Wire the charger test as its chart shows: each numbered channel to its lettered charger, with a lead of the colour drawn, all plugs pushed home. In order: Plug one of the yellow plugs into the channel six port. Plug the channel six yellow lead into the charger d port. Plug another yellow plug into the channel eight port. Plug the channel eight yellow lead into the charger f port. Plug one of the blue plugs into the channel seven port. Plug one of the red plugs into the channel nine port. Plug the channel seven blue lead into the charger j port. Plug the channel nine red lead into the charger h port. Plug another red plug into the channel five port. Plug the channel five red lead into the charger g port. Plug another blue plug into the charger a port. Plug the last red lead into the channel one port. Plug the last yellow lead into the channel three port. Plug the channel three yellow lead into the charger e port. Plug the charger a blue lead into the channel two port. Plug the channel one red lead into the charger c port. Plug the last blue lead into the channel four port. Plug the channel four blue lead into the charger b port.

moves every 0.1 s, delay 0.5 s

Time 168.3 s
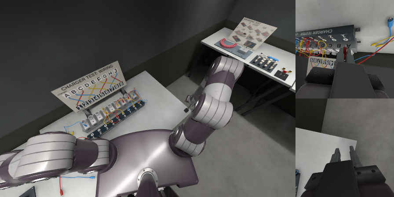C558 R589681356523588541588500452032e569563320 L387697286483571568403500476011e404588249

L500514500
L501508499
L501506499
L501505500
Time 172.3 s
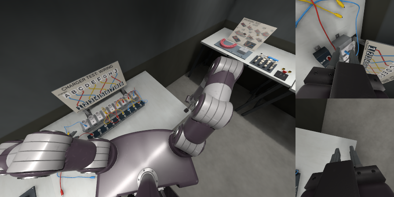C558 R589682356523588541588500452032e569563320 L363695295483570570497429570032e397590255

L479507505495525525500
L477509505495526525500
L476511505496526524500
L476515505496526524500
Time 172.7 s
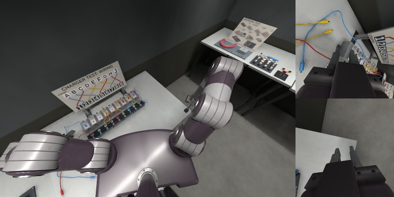C558 R589682356523588541588500452032e569563320 L353698297485569571551444565032e395597256

L477520505496524524500
L486524503497515516500
L496524501499506507500
L500514500500501503500
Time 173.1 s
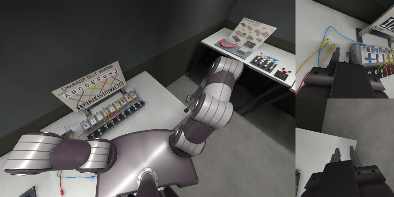C558 R589682356523588541588500452032e569563320 L343703300489569571589475538032e391607257

hold
L501499499
hold
hold
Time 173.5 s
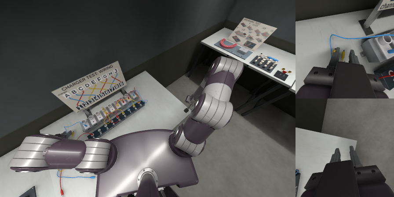C558 R589682356523588541588500452032e569563320 L337713301491569571599499514032e388621258

hold
hold
L501498499
hold
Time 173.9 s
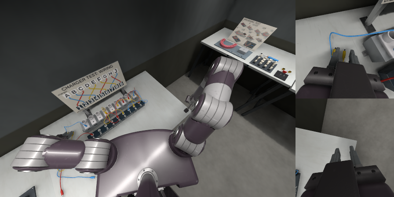C558 R589682356523588541588500452032e569563320 L336714301489569571599500515032e388622258

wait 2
L501506499499500500500
L502514499498500500500
L503516499
Re500500501 L502515499e496510500
L501510499e494506500
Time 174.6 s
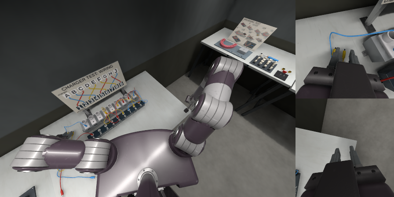C558 R589682356523588541588500452032e569563320 L337714301489569571599500515032e388622258

L501505499e496502500
hold
hold
hold
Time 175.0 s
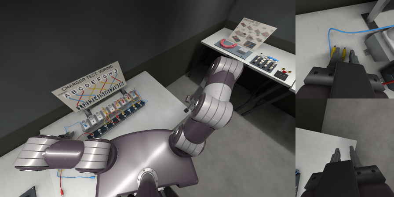C558 R589682356523588541588500452032e569563320 L337720301490570570599500515032e387626258

L501500500499500500468
hold
hold
hold
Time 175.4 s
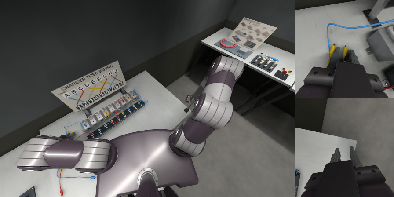C558 R589681356523588541588500452032e569562320 L337722301489570570599500515032e386626258

hold
hold
L501481499499500500500
L503462499497501500500
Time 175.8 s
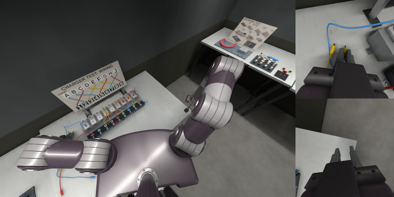C558 R589681356523588541588500452032e569562320 L337722301489571570599500515011e386626259

L511450500491503498500
L521445500484504497500
L528444501480506498500
L531447501478508499500
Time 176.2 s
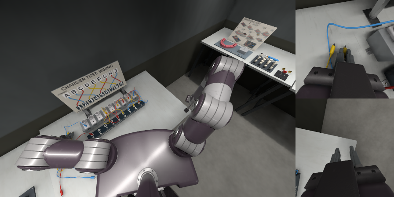C558 R589681356523588541588500452032e569562320 L338719301489571569599501515011e386623259

L531451501478511497500
L532455500478513493500
L533462500478515490500
L534470499477516490500
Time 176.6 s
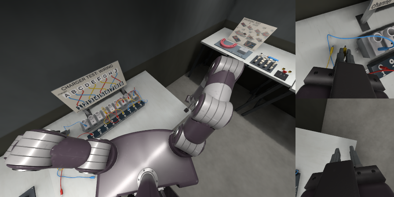C558 R589681356523588541588500452032e569563320 L345696301492585553599502511011e392593264

L537478499477517493500
L538483499477519497500
L538489500479521502500
L538493501482523506500
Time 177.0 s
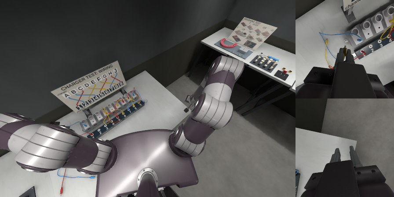C558 R589681356523588541588500452032e569562320 L358677301506597523600496493011e400570273

L537496501486525509500
L536498503490527511500
L536501505495528512500
L536505507499528513500e535493503
